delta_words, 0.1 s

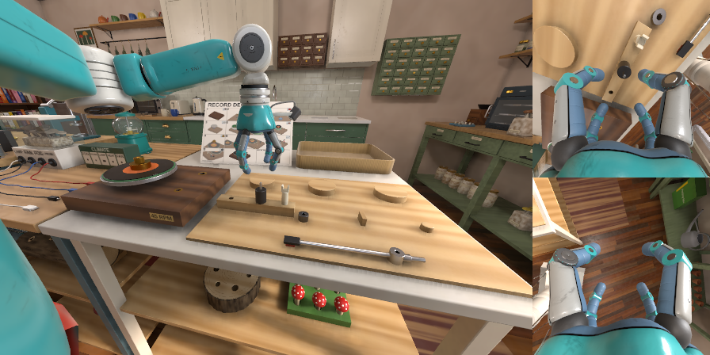R 533 -53 -67, 40 87 28, 36 13 -92, 76, tips 0 -45 123, 44 0 123, 0 44 123, -45 0 123. L -20 132 392, 2 100 3, 85 0 -53, 63, tips 0 38 123, 39 0 123, 0 -39 123, -38 0 123. Base. Head 40 23. Camera 267, 0 39 92, 100 0 0

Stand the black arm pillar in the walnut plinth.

R left 1 up 1 close 1t500500500i500500500m500500500r500500500 L right 5 down 19 near 3 tipnear 2 cw 2 tipleft 1 open 1t500500500i499500500m500499500r500500500 B500500500 E500500
